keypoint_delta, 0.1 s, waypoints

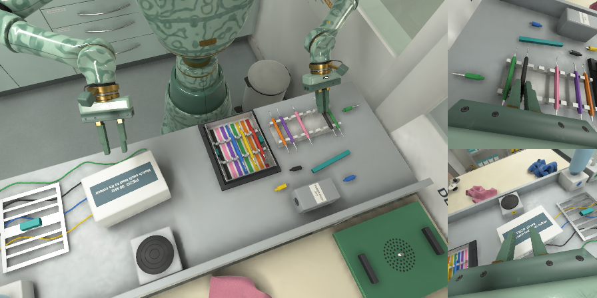R -224 682 320, 13 67 -73, -99 0 -17, 30. L 377 834 556, 22 73 -64, -94 -1 -34, 8. Base. Camera 1760, 5 90 43, 100 -6 0

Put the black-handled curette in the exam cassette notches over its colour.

R501500500499499500499499500 L490489500509501503493501498
